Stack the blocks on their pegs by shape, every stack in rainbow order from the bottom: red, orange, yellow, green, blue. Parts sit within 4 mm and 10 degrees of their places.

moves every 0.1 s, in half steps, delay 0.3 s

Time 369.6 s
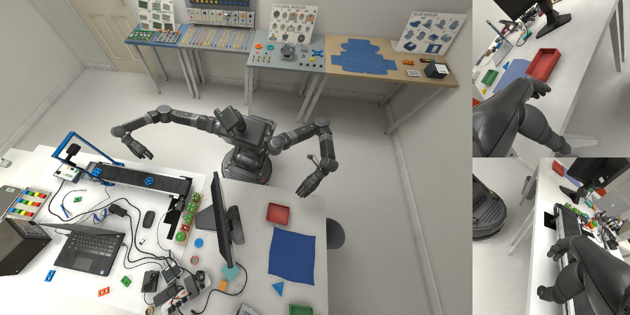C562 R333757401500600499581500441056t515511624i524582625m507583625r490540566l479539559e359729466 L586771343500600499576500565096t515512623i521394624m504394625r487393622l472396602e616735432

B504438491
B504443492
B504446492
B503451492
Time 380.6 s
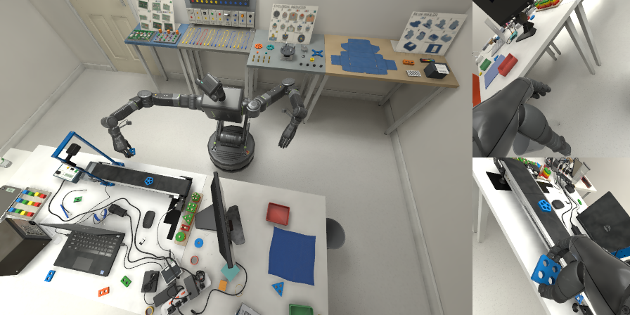C562 R317757400500600499533500406047t515515624i524578625m506578625r490542556l478542551e336726490 L582771430500600500558500582096t515512623i521394624m504394625r487393622l472396602e592735525

B510499509
B524495519
B539495530
B550495539
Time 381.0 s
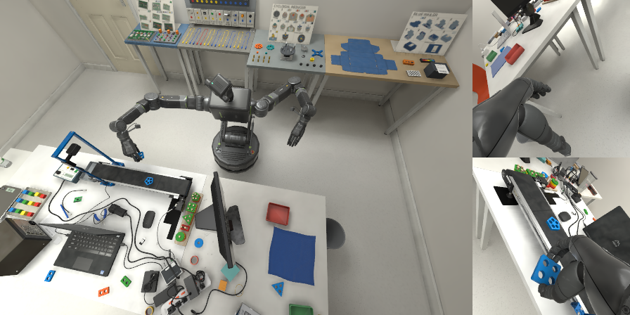C562 R327756394500600499536499407047t515515624i524578625m506578625r490542556l478542551e343726484 L590771433500600499555501584096t515512623i521394624m504394625r487393622l472396602e598735526

B555495542
B553495541
B544495535
B532496526
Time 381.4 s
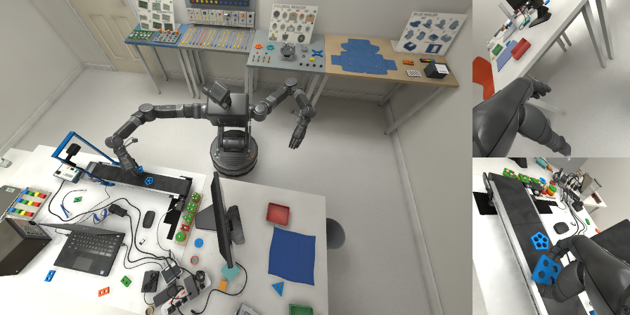C562 R335757357500600499546499411047t515515624i524578625m506578625r490542556l478542551e342726450 L593771424500600500546500589096t515512623i521394624m504394625r487393622l472396602e591735519

B517498514
hold
hold
hold
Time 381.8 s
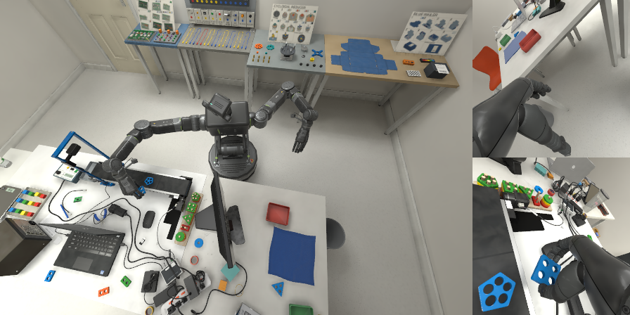C562 R344757332500600500553500415047t515515624i524578625m506578625r490542556l478542551e343726425 L596771419500600500539500592096t515512623i521394624m504394625r487393622l472396602e586735514

hold
hold
hold
R501496503
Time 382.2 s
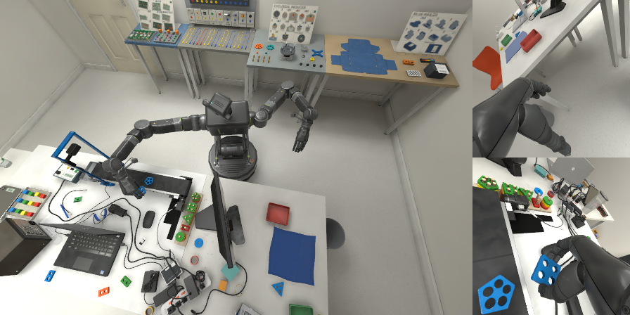C562 R344757333500600499553499415047t515515624i524578625m506578625r490542556l478542551e343726425 L596771420500600499539501592096t515512623i521394624m504394625r487393622l472396602e586735514

hold
hold
R526498495500504500500
R554500486502510501500
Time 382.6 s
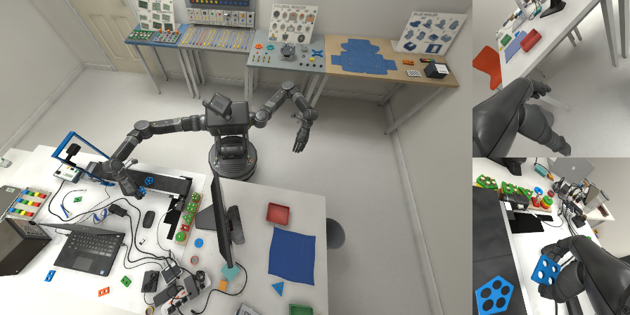C562 R344757333500600499553499415047t515515624i524578625m506578625r490542556l478542551e343726425 L596771420500600499539500592096t515512623i521394624m504394625r487393622l472396602e586735514

R581500479502518501500t500517497i500492499m499492498r500501499
R599500476500526500500
R609502473498532499500
R609502473498536499500
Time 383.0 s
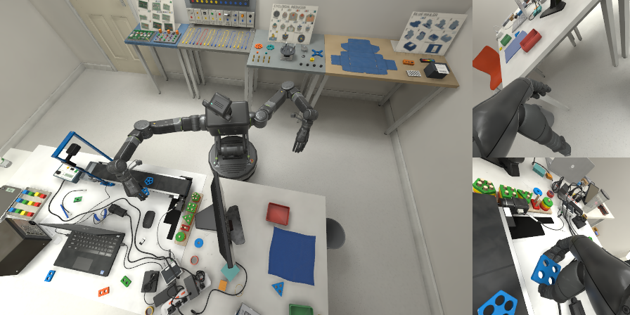C562 R354757330500600500546500411047t515515624i524578625m506578625r490542556l478542551e343725425 L596771420500600499539500592096t515512623i521394624m504394625r487393622l472396602e586735514

R604502473500538500500
R604504473500538500500e527462457
R604506473501538498500
R602508474499538497500
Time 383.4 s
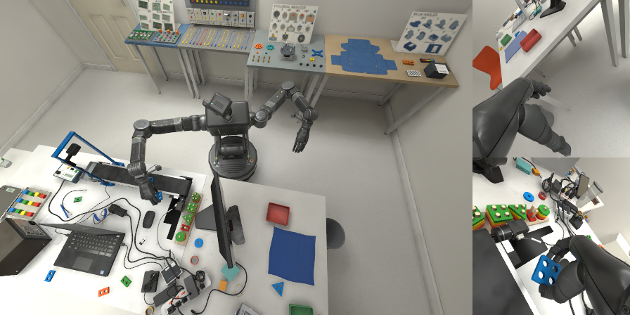C562 R380758324499600500519500402047t514515624i524577625m506578625r490543556l478542551e346719421 L596771420500600499539500592096t515512623i521394624m504394625r487393622l472396602e586735514

R604510473498538499500
R604514475500536500500t502517497
R597518477500530500500
R585524479498524499500
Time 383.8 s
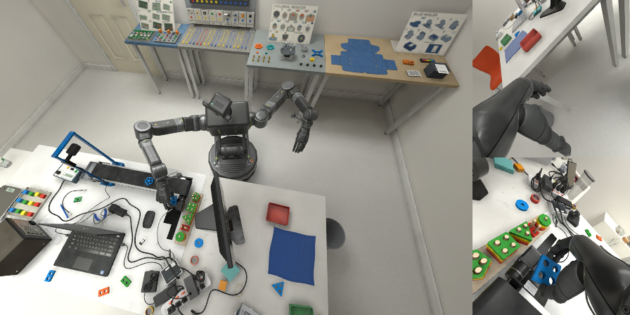C562 R399760318500600500495500400047t514515624i524577625m506578625r490543556l478542551e356709409 L596771420500600500539500592096t515512623i521394624m504394625r487393622l472396602e586735514

R559530486499516497500e547494454
R533528493499510497500e527506469
R511516498
R504502501
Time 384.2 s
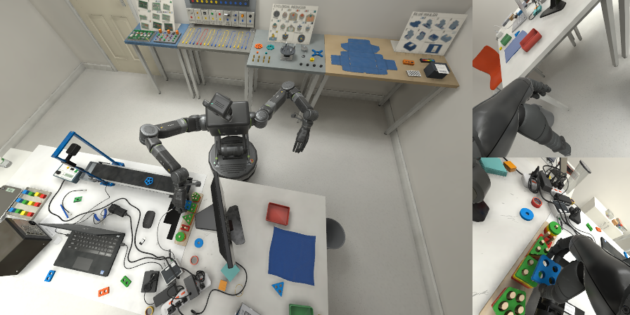C562 R417766314500600500477500403047t514515624i524578625m506578625r490543556l478542551e370703396 L596771419500600500539500592096t515512623i521394624m504394625r487393622l472396602e586735514

R499496502500500500500
hold
hold
R497500501500502500500
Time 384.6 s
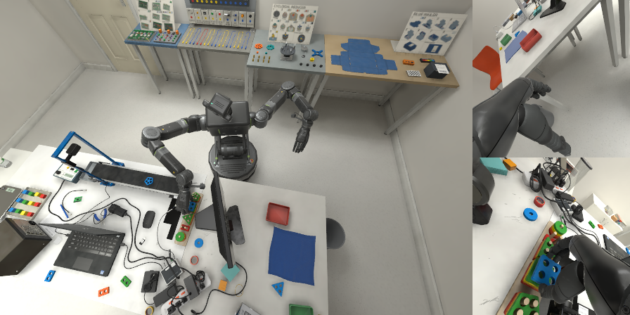C562 R419768313500600500475500403047t514515624i524578625m506578625r490543556l478542551e372703394 L596771420500600499539500592096t515512623i521394624m504394625r487393622l472396602e586735514

R498502499
R498504499500502500500
R497506501
R499508502
R499508502
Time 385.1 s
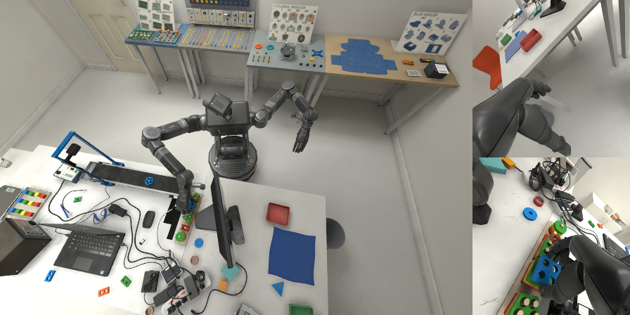C562 R419769313500600500474500404047t514515624i524578625m506578625r490543556l478542551e372703393 L596771419500600500539500592096t515512623i521394624m504394625r487393622l472396602e586735514

R499506502
R499506504
R499506504
R497506501
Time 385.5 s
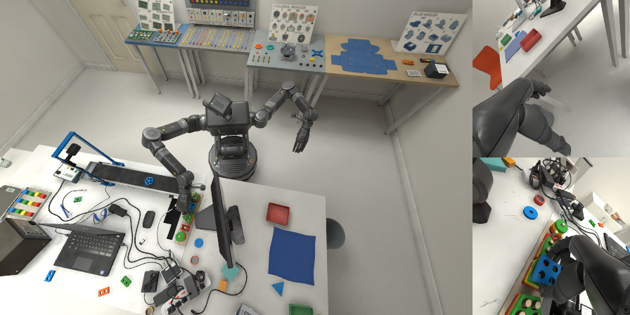C562 R419771313500600500473500404047t514515624i524578625m506578625r490543556l478542551e372704393 L596771419500600500539500592096t515512623i521394624m504394625r487393622l472396602e586735514

hold
hold
R499498502
hold
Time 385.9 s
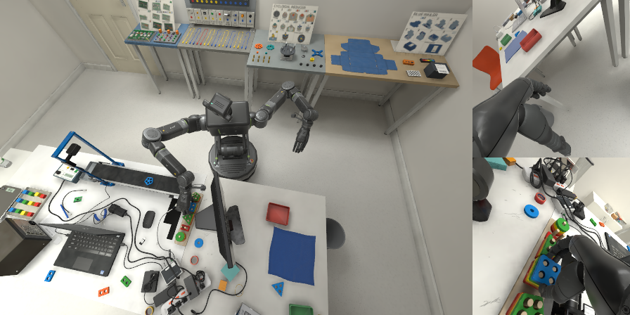C562 R419772313500600500473500404047t514515624i524578625m506578625r490543556l478542551e372704393 L596771420500600500539500592096t515512623i521394624m504394625r487393622l472396602e586735514

hold
hold
R497498503t503517497i499491499m500492498
hold
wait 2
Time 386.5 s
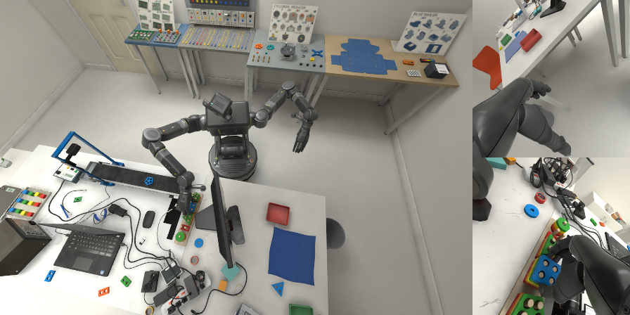C562 R419773313500600500473500404047t515515624i524578625m506578625r490543556l478542551e372704393 L596771419500600500539500592096t515512623i521394624m504394625r487393622l472396602e586735514

Rt500509499i499495499m500496499
Rt499500500i500499500m500499500
Rt500499500i500501500m500501500
Rt500499500i500502500m500502500
Rt500499500i500503500m500503500
Rt500498500i500503500m500503500
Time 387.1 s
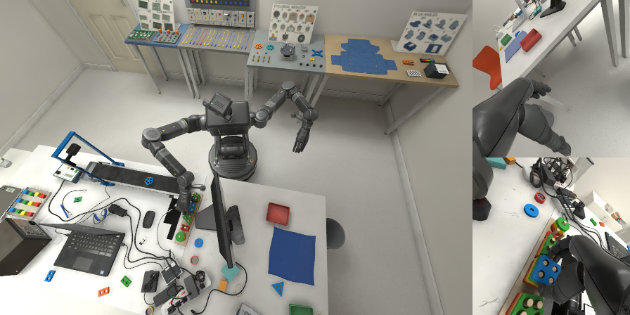C562 R419773313500600500473500404050t516514624i524578625m506578625r490543556l478542551e372704393 L596771419500600500539500592096t515512623i521394624m504394625r487393622l472396602e586735514

Rt500498500
Rr500498504l500499502
Rr500499504l501498505
Rr500498507l500499504
Rt499500500
Rr500500503l500500502
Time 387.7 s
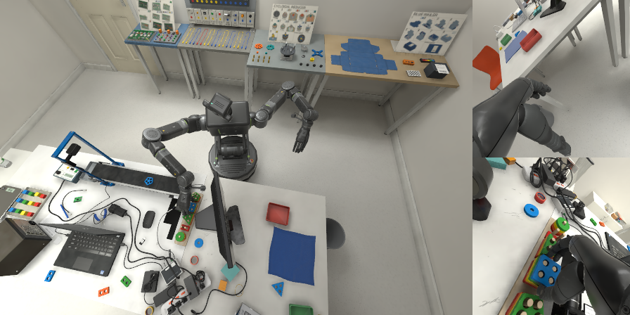C562 R419773313500600500473500404056t516511624i524582625m506582625r490541558l478541552e372704393 L596771419500600500539500592096t515512623i521394624m504394625r487393622l472396602e586735514

R497488501r500500502
R497476501r500500502
R486458510500494500500r500500502l500500502
R464444523500484500500
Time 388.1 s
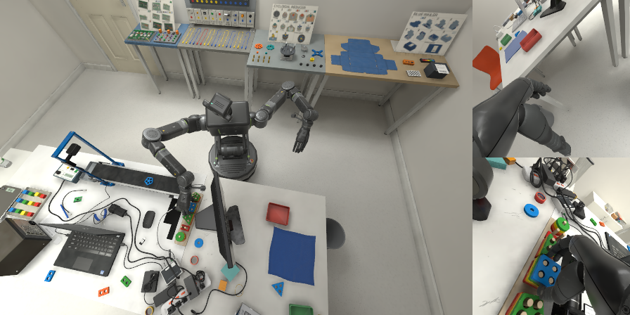C562 R419773313500600500473500404056t515511624i524582625m506582625r490541563l478540557e372704393 L596771419500600500539500592096t515512623i521394624m504394625r487393622l472396602e586735514

R442442534500474500500r500500501
R431454542500466500500l501500501
R429470541501464498500
R431478540501464498500l501499501
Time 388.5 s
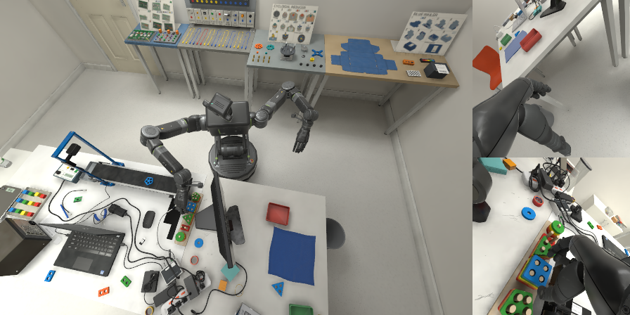C562 R412762317499600500484500401056t515511624i524582625m506582625r490540566l478540559e364703401 L596771420500600499539500592096t515512623i521394624m504394625r487393622l472396602e586735514

R438482539500464500500e449550555
R439482537500462500500
R440486535500462500500
R442486534502464501500
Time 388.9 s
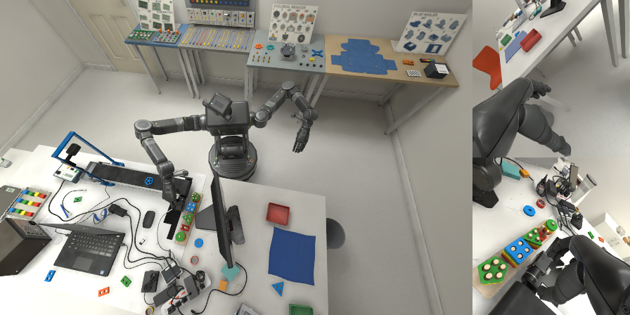C562 R398757325500600500511500401056t515511624i524582625m506582625r490540566l479539560e351712416 L596771420500600500539500592096t515512623i521394624m504394625r487393622l472396602e586735514

R444488534502464501500
R445488533500464500500
R442490534499464502500
R442492534499464502500
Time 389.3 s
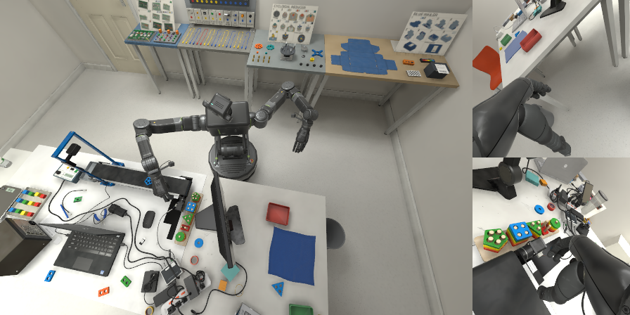C562 R386754332500600500534500406056t515511624i524582625m506582625r490540566l479539560e345721424 L596771420500600499539500592096t515512623i521394624m504394625r487393622l472396602e586735514

R442492536502462501500
R439492537502462501500
R436492538500464500500
R433494541500464500500
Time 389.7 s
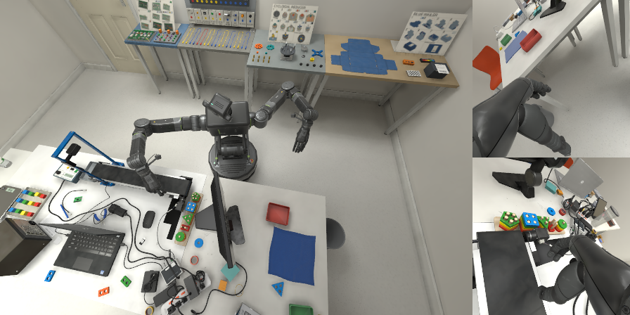C562 R374753339500600500558500419056t515511624i524582625m506582625r490540566l479539560e342726430 L596771420500600499539500592096t515512623i521394624m504394625r487393622l472396602e586735514

R431498542502464501500
R429504541502466501500
R440510535502474501500
R456518526502484501500
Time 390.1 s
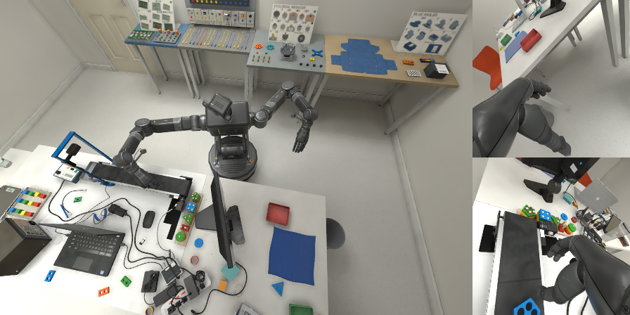C562 R360751347500600500578500437056t515511624i524582625m506582625r490540566l479539560e341729432 L596771420500600499539500592096t515512623i521394624m504394625r487393622l472396602e586735514

R475516514501490503500
R492508505
hold
R502498501
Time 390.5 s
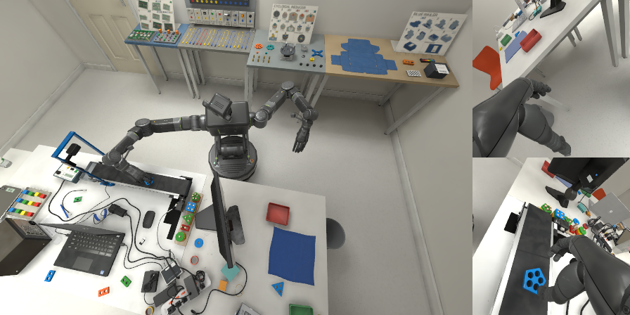C562 R348754354501600500587500451056t515511624i524582625m506582625r490540566l479539560e341730433 L596771420500600499539500592096t515512623i521394624m504394625r487393622l472396602e586735514

hold
hold
hold
R503498499
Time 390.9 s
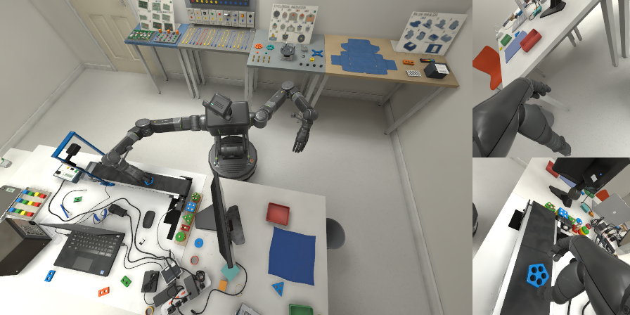C562 R348755354500600501588501453056t515511624i524582625m506582625r490540566l479539560e341730433 L596771420500600499539500592096t515512623i521394624m504394625r487393622l472396602e586735514

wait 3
R502512501498500499500t500496500i500505500m500505500
R502528501
R502538501
R502538501
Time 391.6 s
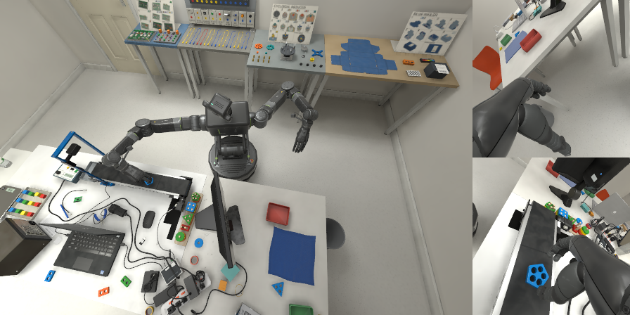C562 R348755354500600500588500453056t515511624i524582625m506582625r490540566l479539560e341731433 L596771420500600499539500592096t515512623i521394624m504394625r487393622l472396602e586735514

R500532500
R500522500
R502512501
R502506501
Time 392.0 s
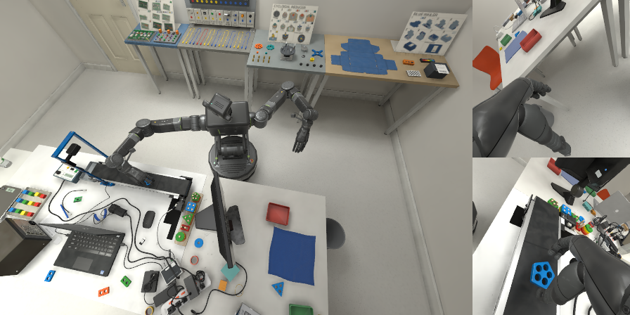C562 R348763354500600500588500453064t515507624i524587625m506587625r490540566l479539560e340734435 L596771420500600499539500592096t515512623i521394624m504394625r487393622l472396602e586735514

hold
hold
hold
Rt500506500i500494500m500494500
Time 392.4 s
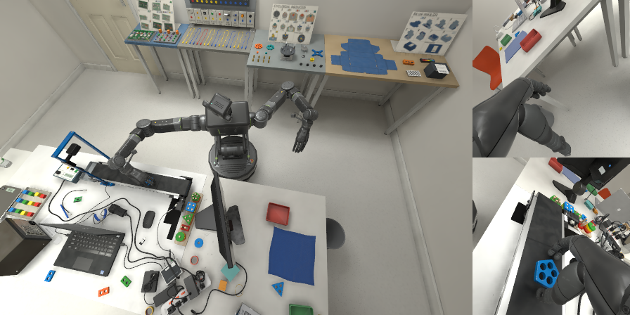C562 R348766354500600500588500453064t515507624i524587625m506587625r490540566l479539560e340735435 L596771420500600499539500592096t515512623i521394624m504394625r487393622l472396602e586735514

Rt500512500i500488500m500489500
Rt500512500i500488500m500488500
Rt500501500i500499500m500499500
Rt501504500i499500500m500499500r500500499l500500499
Rt501511498i499497499m500497498r500500497l500500497
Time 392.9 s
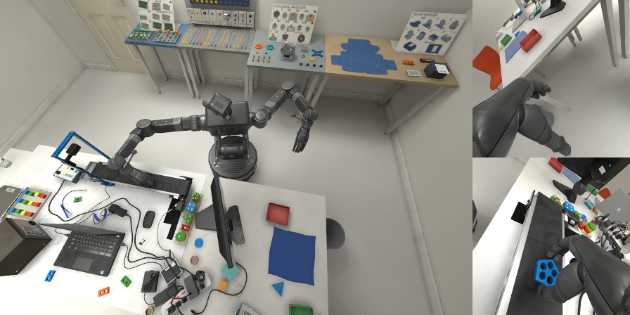C562 R348766354500600500588500452047t515516625i524577625m506577625r490540566l479539560e340735435 L596771420500600499539500592096t515512623i521394624m504394625r487393622l472396602e586735514

Rt501515497i499493499m500493498l501500497
Rr500500497
Rt500514498i499490499m500491499r500500497l501501497
hold
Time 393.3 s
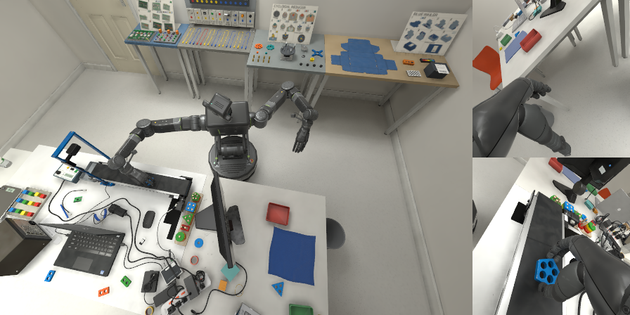C562 R348766354500600500588500452045t515518624i524578625m506578625r490540563l479539557e340735435 L596771420500600499539500592096t515512623i521394624m504394625r487393622l472396602e586735514

Rr500500497l500500498
Rt501516497i499492499r500500497l500500498
R500494500
R500482500
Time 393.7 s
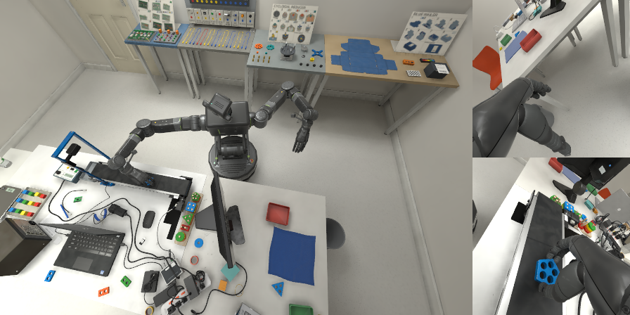C562 R348766354500600500588500452045t515517624i524576625m506577625r490540561l479540554e340735435 L596771420500600499539500592096t515512623i521394624m504394625r487393622l472396602e586735514

R506468500r500501498l500501498
R531460492500504500500
R558460482500510500500
R583470472500514500500r499501499l500501499
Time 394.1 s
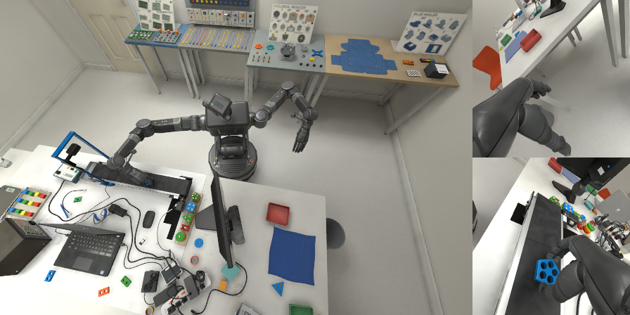C562 R348763354500600500588500452044t515517624i524576625m506577625r490540558l479540552e340734435 L596771420500600499539500592096t515512623i521394624m504394625r487393622l472396602e586735514

R600486467500516500500
R605498467501520498500
R606502468501522498500r500502499e505486481
R605504467500524500500e507486475
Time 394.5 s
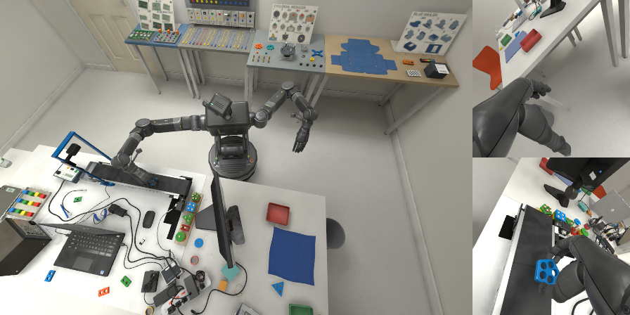C562 R365757349500600500583500445044t515517624i524576625m506577625r490541556l478542551e341730433 L596771420500600499539500592096t515512623i521394624m504394625r487393622l472396602e586735514

R605506467498526499500e512476468
R607510466498526499500
R605510467498524499500
R605514467498522499500
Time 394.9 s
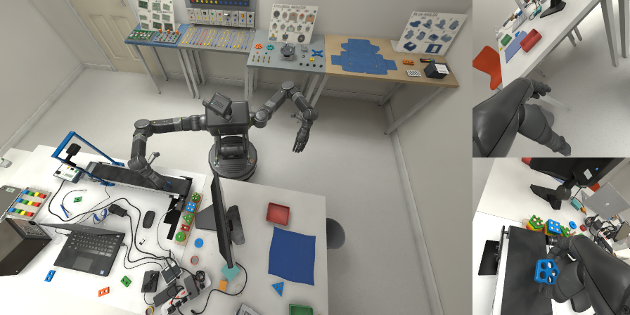C562 R387758341500600501572501431044t515517624i524576625m506577625r490543556l478542551e343725427 L596771420500600499539500592096t515512623i521394624m504394625r487393622l472396602e586734514

R600516467499522497500
R593522469501518498500
R583524474500514500500
R560526482498510499500
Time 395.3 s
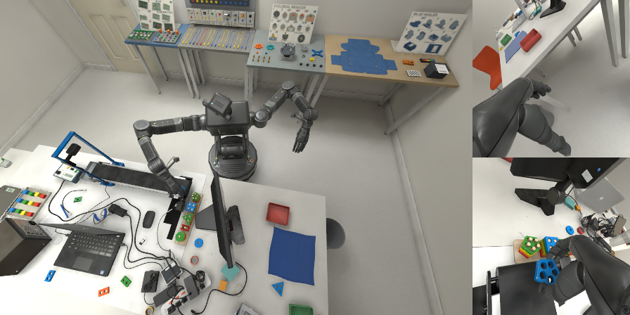C562 R409761334500600500559500420044t515517624i524576625m506577625r490543556l478542551e349716416 L596771420500600500539500592096t515512623i521394624m504394625r487393622l472396602e586734514

R537526488498506499500
R515518495
hold
hold
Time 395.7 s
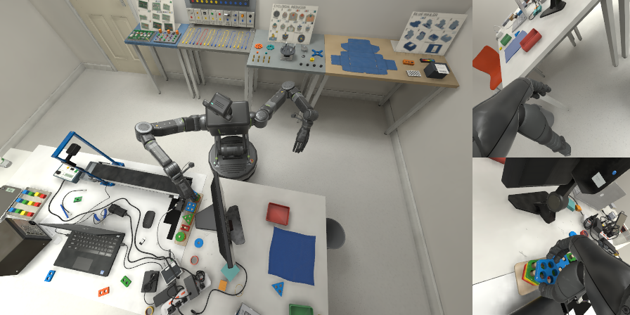C562 R423767330500600501553501415044t515517624i524576625m506577625r490543556l478542551e357710407 L596771419500600500539500592096t515512623i521394624m504394625r487393622l472396602e586734514

hold
hold
R499498502
hold
R497498501
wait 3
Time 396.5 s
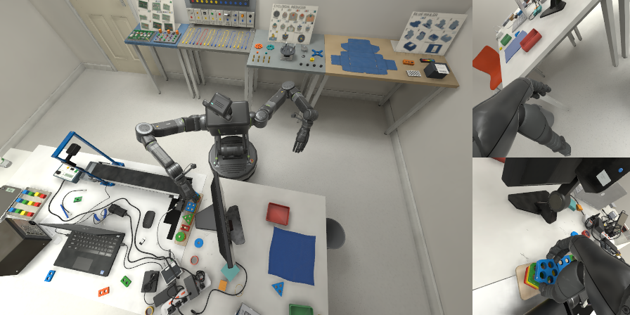C562 R424768330500600500553500415044t515517624i524576625m506577625r490543556l478542551e357710406 L596771420500600500539500592096t515512623i521394624m504394625r487393622l472396602e586734514

R499498502
R501500503
R501504503
R501508503
R499508502
R499508502
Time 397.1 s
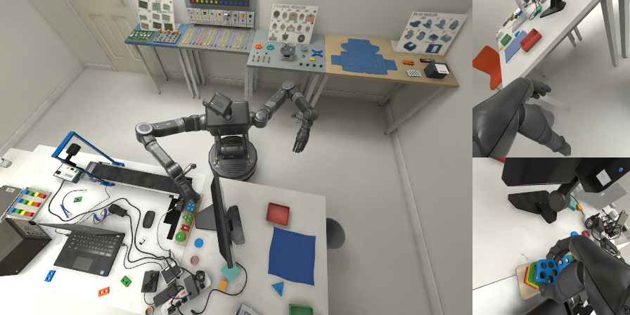C562 R424768330500600500553500415044t515517624i524576625m506577625r490543556l478542551e357710406 L596771420500600500539500592096t515512623i521394624m504394625r487393622l472396602e586734514

R499510502
R499510502
R499506502
hold
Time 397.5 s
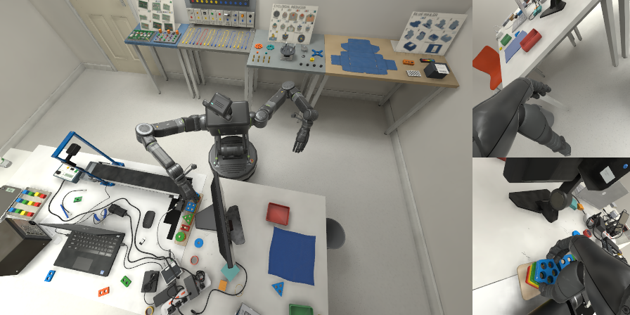C562 R424771330500600500553500415044t515517624i524576625m506577625r490543556l478542551e357710406 L596771420500600500539500592096t515512623i521394624m504394625r487393622l472396602e586734514

hold
hold
Rt500508499i500496500m500496499
Rt500499500i500499500m500499500
Ri500501500m500501500
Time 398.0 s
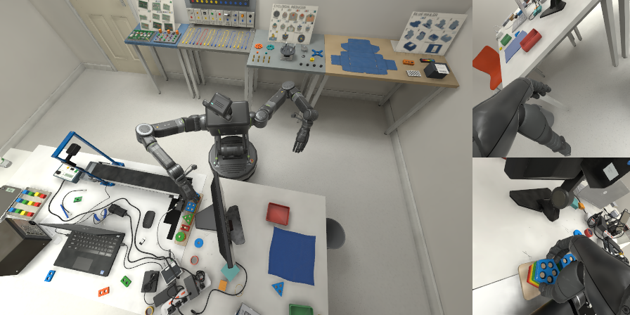C562 R424772330500600500553500415044t515517624i524576625m506577625r490543556l478542551e357711406 L596771420500600500539500592096t515512623i521394624m504394625r487393622l472396602e586734514

Rt500499500i500502500m500502500
Rt500499500i500502500m500502500
R499496502t500498500i500503500m500503500
R499484502t500497500i500503500m500503500e497504503
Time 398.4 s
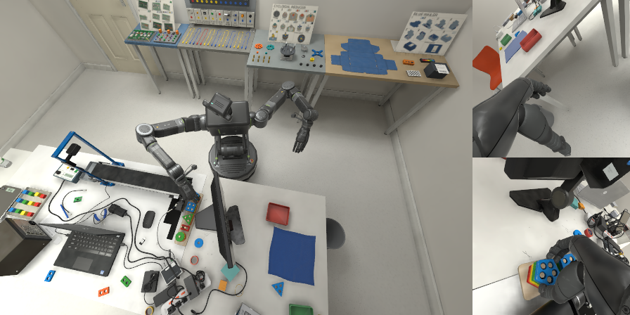C562 R424772330500600500553500415049t514515624i524578626m506579626r490543556l478542551e357711406 L596771420500600500539500592096t515512623i521394624m504394625r487393622l472396602e586734514

R494470504r500499502l500499501
R471458521498508499500r500497503l501498505
R444450541498518499500r500498506l500499504
R427452556500526500500r500499504l501498504
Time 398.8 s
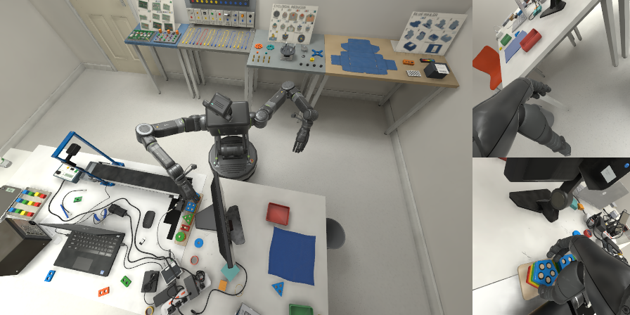C562 R423769330500600500553500415054t514513624i524581626m506582626r490543556l478541551e357711407 L596771419500600500539500592096t515512623i521394624m504394625r487393622l472396602e586735514

R424460559502530501500l500499504
R422470558502532501500t501500500r500500502l501499504
R420476557502534501500r500500502l500501503
R420482559502536501500r500500502l500500502
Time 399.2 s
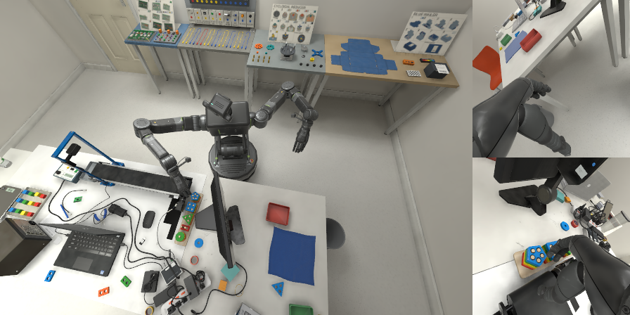C562 R410759340501600499537499407055t514512624i524582626m506582625r490540561l479539556e348714422 L596771420500600499539501592096t515512623i521394624m504394625r487393622l472396602e586735514

R420488559501534503500r500500502
R422496558501530503500r500500502
R431502551502524501500r500500502l501500500
R446506540502516501500
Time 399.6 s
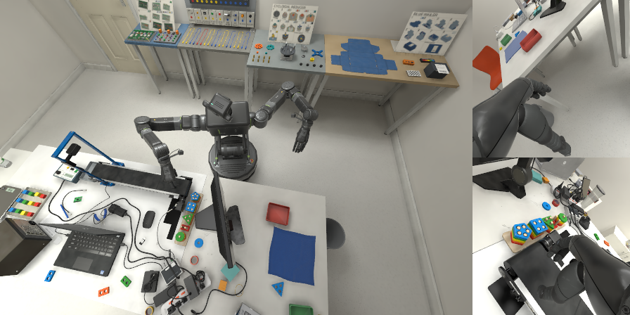C562 R391755354500600499510499401055t515512624i524582626m506582625r490540564l478539560e341729436 L596771420500600499539501592096t515512623i521394624m504394625r487393622l472396602e586735514

R461508528502510501500
R480506514
hold
hold
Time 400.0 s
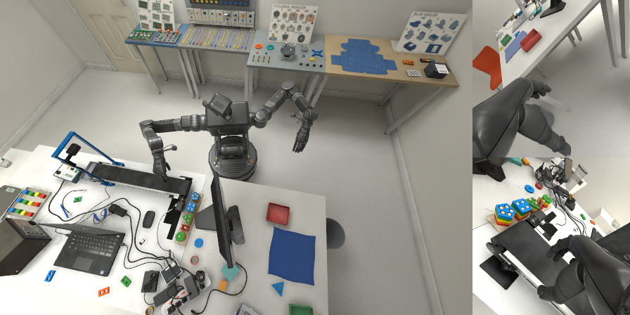C562 R380757362501600499500499400055t515512624i524582626m506582625r490540566l479539560e339745442 L596771420500600499539500592096t515512623i521394624m504394625r487393622l472396602e586735514

hold
hold
hold
R499494502e499490504 L500496500
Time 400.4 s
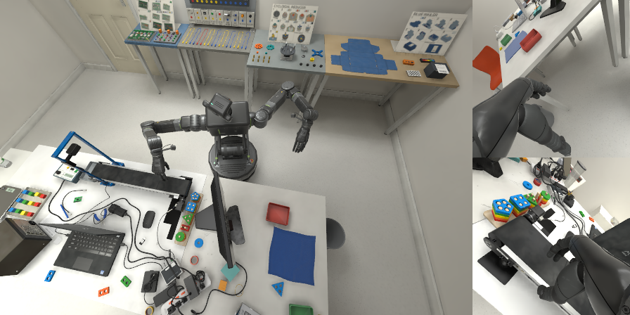C562 R380757362501600500500500400055t515512624i524582626m506582625r490540566l479539560e339746443 L596771420500600499539500592096t515512623i521394624m504394625r487393622l472396602e586735514

R499484502e500480506 L500488500e502482505
R501474503499500502500e500470506 L501476503498500499500e503466508
R501464503497500501500e500456511 L501466503e507454509
R501458503e499444515 L499458502e512448509
R499448502e499432515 L499450502e514444508
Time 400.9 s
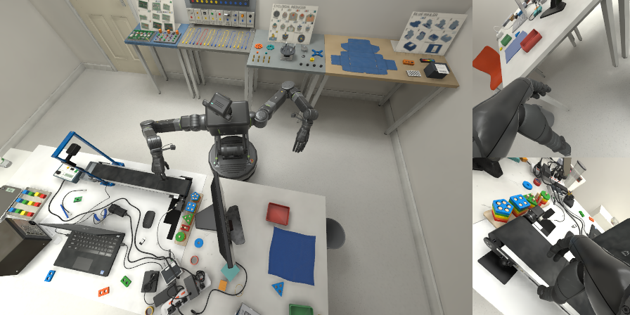C562 R380755362501600500500500400055t515512624i524582626m506582625r490540566l479539560e339742443 L596769420500600499539501592096t515512623i521394624m504394625r487393622l472396602e587731514

R499444502e499428515 L500448500e514444508
R500452500e499432515 L500454500e513448505
R501462498e501438515 L501462498e512454507
R501464498e501438515 L501462498e511456506
